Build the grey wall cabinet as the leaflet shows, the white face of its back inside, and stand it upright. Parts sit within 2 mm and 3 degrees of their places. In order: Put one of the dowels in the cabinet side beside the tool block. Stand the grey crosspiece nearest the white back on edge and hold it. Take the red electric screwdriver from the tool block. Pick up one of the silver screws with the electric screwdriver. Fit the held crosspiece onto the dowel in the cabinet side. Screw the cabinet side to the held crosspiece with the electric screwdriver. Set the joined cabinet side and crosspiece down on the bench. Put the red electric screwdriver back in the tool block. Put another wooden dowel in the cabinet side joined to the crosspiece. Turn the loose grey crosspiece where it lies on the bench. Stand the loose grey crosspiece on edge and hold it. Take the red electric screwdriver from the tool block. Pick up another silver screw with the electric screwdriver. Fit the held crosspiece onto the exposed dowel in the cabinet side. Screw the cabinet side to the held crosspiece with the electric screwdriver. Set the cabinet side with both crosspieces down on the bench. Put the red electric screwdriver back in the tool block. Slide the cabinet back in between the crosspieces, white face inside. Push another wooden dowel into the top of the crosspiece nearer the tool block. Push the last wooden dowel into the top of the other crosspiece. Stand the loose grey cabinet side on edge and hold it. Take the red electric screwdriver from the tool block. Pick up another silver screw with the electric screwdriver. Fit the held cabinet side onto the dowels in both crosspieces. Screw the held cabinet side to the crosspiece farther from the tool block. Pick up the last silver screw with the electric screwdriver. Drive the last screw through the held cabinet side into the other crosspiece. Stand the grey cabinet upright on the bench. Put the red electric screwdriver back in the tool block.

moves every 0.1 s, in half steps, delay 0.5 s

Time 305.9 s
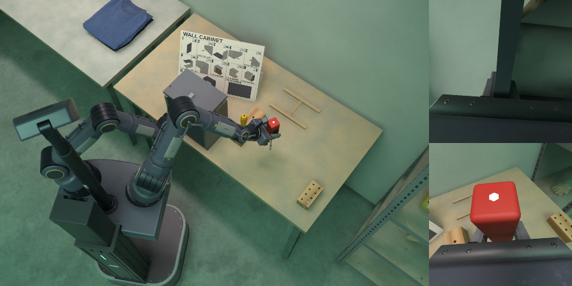C563 R548923478571560536546499411042e457827445 L457909516563500577500600500016e383843450

L497510498
L497510498499500502500
L497510498
hold
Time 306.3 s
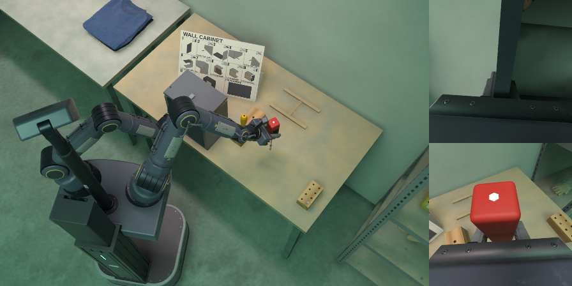C563 R548923478571560536546499411042e457827445 L457912516564501577499600500016e384845451

hold
L497512498495500504500
L497514498494500506500
L497520498493500508500
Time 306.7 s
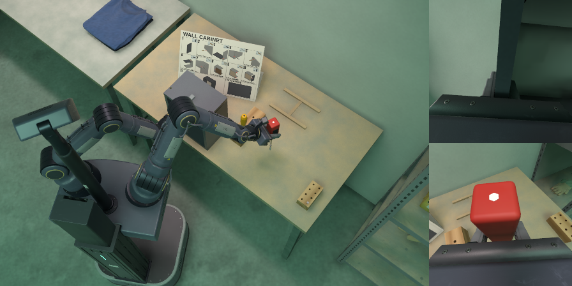C563 R548923477571560536546499411042e457827445 L457913516564499577501600501016e385846451

L497526498491500508500
L495532497489500512500
L496538495486500513500
L494540494486500513500
L494540494485500514500
hold
